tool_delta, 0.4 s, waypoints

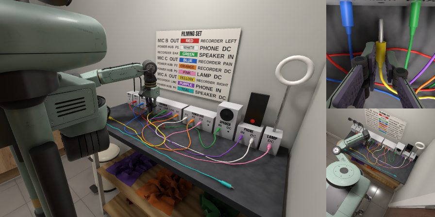R -51 349 837, 6 100 8, 79 0 -62, 13. Base. Camera 1252, 1 37 93, 100 -3 0

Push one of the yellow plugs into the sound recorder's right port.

R508500500500500500487
